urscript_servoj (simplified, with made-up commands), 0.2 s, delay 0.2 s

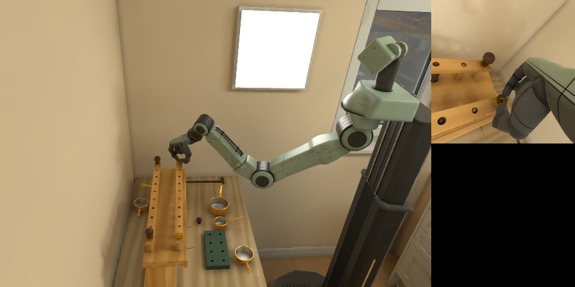R joints 6 45 89 -18 -100 21, 776 -117 326, 0 0 -100, 81 -59 0, 8, tips 22 37 129, 24 73 130, 8 54 76, -13 52 68. Torso joints 667. Base. Camera 571 1096 1147, 3 -86 -51, -100 -7 5
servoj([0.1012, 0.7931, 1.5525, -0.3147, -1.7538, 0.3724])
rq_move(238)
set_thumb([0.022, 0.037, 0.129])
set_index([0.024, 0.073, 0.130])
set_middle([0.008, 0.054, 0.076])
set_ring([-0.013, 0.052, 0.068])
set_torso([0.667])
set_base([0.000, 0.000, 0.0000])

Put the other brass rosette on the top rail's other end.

servoj([0.0998, 0.7759, 1.5451, -0.3140, -1.7310, 0.3808])
rq_move(255)
set_thumb([0.024, 0.047, 0.124])
set_index([0.026, 0.061, 0.125])
set_base([0.000, 0.000, -0.0001])
